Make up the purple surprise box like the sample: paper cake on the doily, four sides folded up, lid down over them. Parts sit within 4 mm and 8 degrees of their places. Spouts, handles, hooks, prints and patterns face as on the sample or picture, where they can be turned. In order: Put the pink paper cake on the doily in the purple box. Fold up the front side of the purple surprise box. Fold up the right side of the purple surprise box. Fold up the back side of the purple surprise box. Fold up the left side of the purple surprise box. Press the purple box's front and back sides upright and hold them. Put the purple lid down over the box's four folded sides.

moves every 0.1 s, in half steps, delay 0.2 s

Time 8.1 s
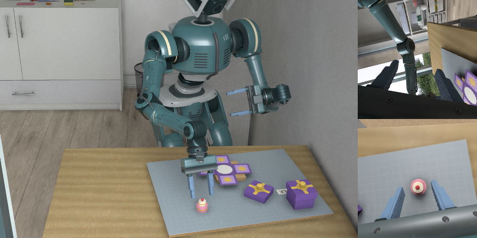C528 R527749582514589457405500470050e478711668 L554717688403514480521589459072e605751761

R501530496 L500508500471506494497
R500530498 L500510500467506493500
R502528498 L500512500465506493497
R502524498 L500510500467508493500
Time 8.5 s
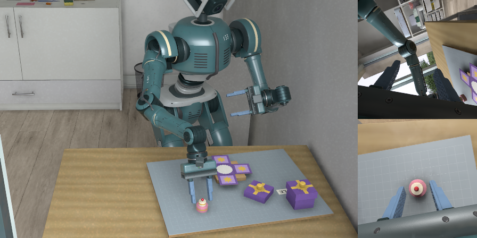C528 R527755582514589457405500470047e478712668 L554718688403514481522580445066e604751761

R502518498 L500508500467508493497
R498510498 L500508500467506493500
R498504500500500500497 L500508500467506493500
R500500500 L500508500473504494500
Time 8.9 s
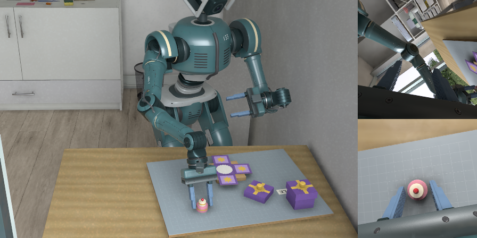C528 R527759581514589457405500470047e480713669 L554720688403514483522563425060e604751761

R500500500500500500497 L500506500480502497500
L500502500490502499500
R500500500500500500497
hold
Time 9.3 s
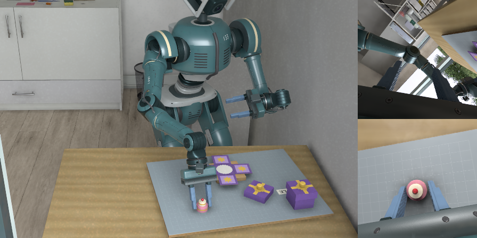C528 R527759581514589457405500470041e480714669 L554722688403514483522547415060e604751762

R500500500500500500497
hold
R500498500
R502490502 L500502500492500499500
R503478507 L502504498484502496497
R506462515500498500500 L502506498477502494500
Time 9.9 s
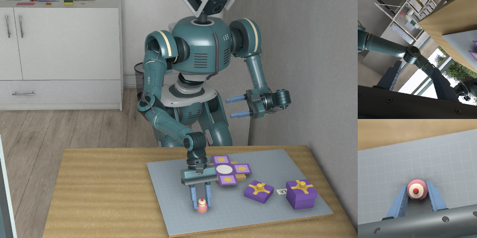C528 R527759581514589457405500470037e480714669 L554722688402514483522547415060e604751761

R510452526 L502506498471502494500
R521458550500492500500 L500506500467504491500
R529476573500488500500 L502506500465504491497
R536490586500484500500 L502508498465502491500
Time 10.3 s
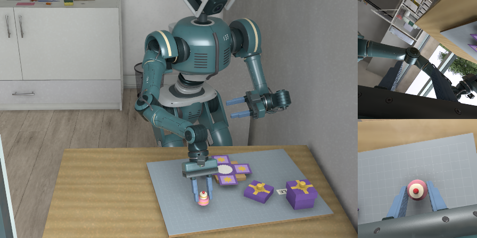C528 R528752584515589457405500469037e477713668 L554723688403515482522532408057e604751762

R539496591500482500500 L502508498467502491500
R541498593502482500500e477526517 L500506498467502491500
R538500595502482500500 L500506498467502491497
R538498595500482500500 L502506500467502489500
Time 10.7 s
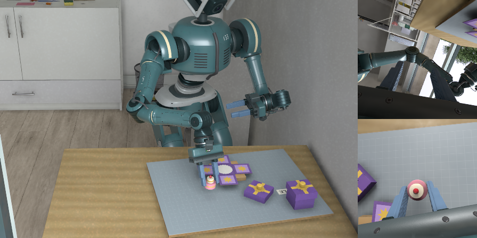C528 R535748601519589458409500459037e468716671 L555724687403517480521507402054e604752763

R539498593500482500500 L502508500467502489497
R536498584502482500500 L500508500467502489500
R531500574502484500500 L500508500469500489500
R522498552500490500500 L500506500473500490500e493506507
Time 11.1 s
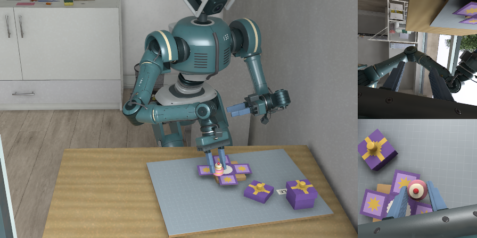C528 R544748624525589461416500446037e465721674 L555726687405519477519478404048e604752764

R515500533500494500500 L502504500481500493500
R508500515 L500500500490500497500
hold
hold
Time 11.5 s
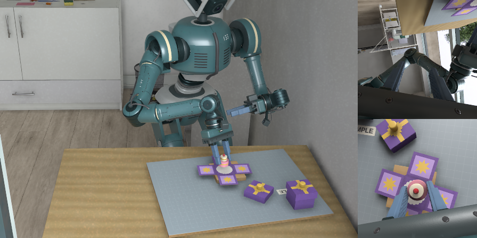C528 R548748633527589463420499440037e465722675 L555727687406521473517461410048e603753766

hold
R501510504 L502502500494500497500
R505520509 L502504498487500494500
R506530511 L502506498479500489500
R507530509 L500508498474500486497
